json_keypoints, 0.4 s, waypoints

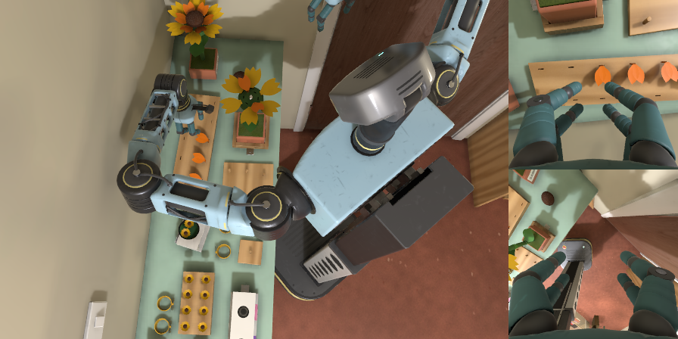R 397 -245 354, 1 0 -100, -1 -100 0, 74, tips 19 -45 131, 19 45 131, -19 45 131, -19 -45 131. L 478 182 102, -10 -9 -99, -65 76 0, 30, tips 19 23 131, 19 -23 131, -19 -23 131, -19 23 131. Base. Camera -39 364 1284, 23 -19 -95, -63 -78 0
{"right": {"points": [395.7, -245.5, 473.6, 397.9, -198.3, 353.6, 396.6, -292.6, 353.6], "thumb": [18.6, -45.4, 130.7], "index": [18.6, 45.1, 131.0], "middle": [-18.6, 44.9, 130.9], "ring": [-18.6, -45.1, 130.7]}, "left": {"points": [490.1, 192.4, 221.4, 462.0, 201.3, 102.4, 494.6, 163.2, 102.4], "thumb": [18.6, 23.0, 131.0], "index": [18.6, -23.4, 130.9], "middle": [-18.6, -22.7, 131.2], "ring": [-18.6, 22.5, 130.7]}, "base": [0.0, 0.0, 0.000]}

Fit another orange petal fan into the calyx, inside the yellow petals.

{"right": {"points": [396.8, -245.7, 473.2, 397.6, -198.5, 353.1, 397.0, -293.3, 353.2], "thumb": [18.6, -46.2, 130.6], "index": [18.6, 46.0, 131.0], "middle": [-18.6, 45.8, 130.9], "ring": [-18.6, -45.9, 130.7]}, "left": {"points": [476.7, 209.7, 186.3, 447.8, 216.2, 67.4, 482.1, 181.0, 67.3], "index": [18.6, -24.2, 130.8], "middle": [-18.6, -22.4, 130.7], "ring": [-18.6, 22.2, 130.6]}, "base": [0.0, 0.1, 0.000]}
